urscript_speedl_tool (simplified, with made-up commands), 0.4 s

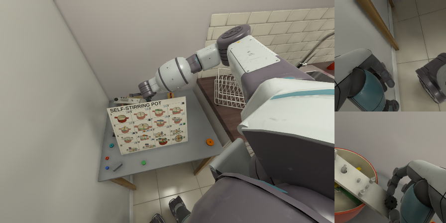R -139 642 623, 0 100 4, -6 -4 100, 12, tips 14 35 133, 36 80 136, 9 55 84. L -200 970 -177, 27 89 -36, 53 -45 -72, 30, tips 21 -33 153, 30 -83 154, 6 -83 155. Base. Head -36 51. Camera 1532, 0 78 63, 100 0 0

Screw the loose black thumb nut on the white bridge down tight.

right: speedl(in_tool([0.000, 0.000, 0.000, 0.00, 0.00, 0.00]), a=5)
right: rq_move(255)
right: set_thumb([0.011, 0.022, -0.002])
right: set_index([-0.006, -0.020, -0.005])
right: set_middle([0.000, 0.000, 0.002])
left: speedl(in_tool([0.000, 0.000, 0.000, 0.00, 0.00, 0.00]), a=5)
left: rq_move(191)
left: set_thumb([0.000, 0.000, 0.000])
left: set_index([0.000, 0.000, 0.000])
left: set_middle([0.000, 0.000, 0.000])
set_base([0.000, 0.000, 0.000])
set_head([0.00, 0.00])
